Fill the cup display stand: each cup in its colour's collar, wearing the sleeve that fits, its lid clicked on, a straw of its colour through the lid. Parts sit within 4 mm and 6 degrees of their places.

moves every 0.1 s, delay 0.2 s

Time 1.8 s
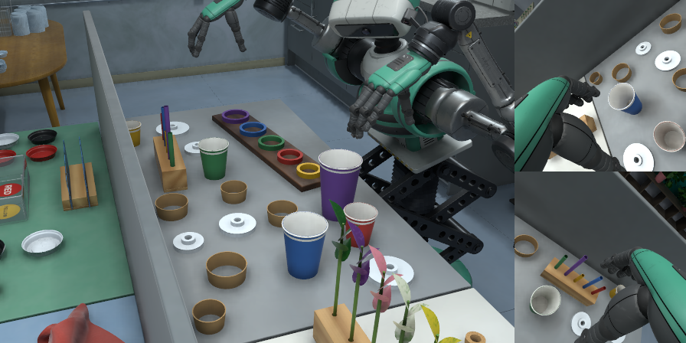C528 R482593582500600500405500468096t515488623i521606624m504606625r487607622l472604602e516582668 L561601486500600501595500531096t515512623i521394624m504394625r487393622l472396602e635617499

hold
hold
hold
hold
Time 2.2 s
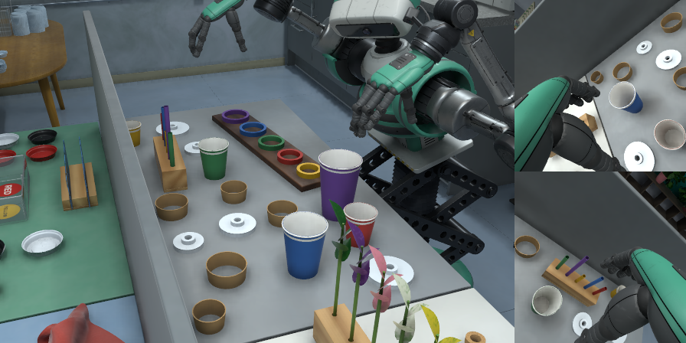C528 R482593582500600500405500468096t515488623i521606624m504606625r487607622l472604602e517582666 L561600487500600500595500531096t515512623i521394624m504394625r487393622l472396602e637617498

hold
hold
hold
hold
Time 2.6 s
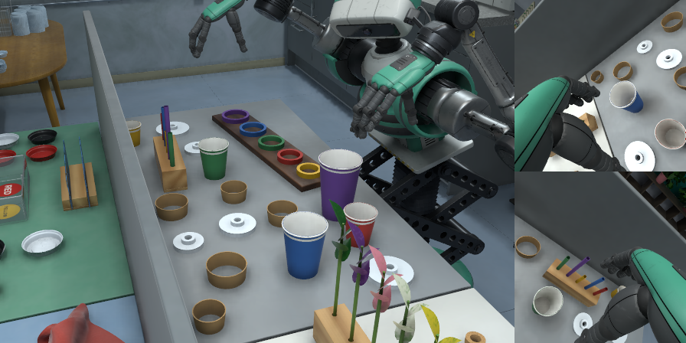C528 R482593581500600500405500468096t515488623i521606624m504606625r487607622l472604602e517582666 L561600486500600500595500531096t515512623i521394624m504394625r487393622l472396602e637617498

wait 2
L500500500
L499500499
L498501498
L498502498501500501500
L498503497
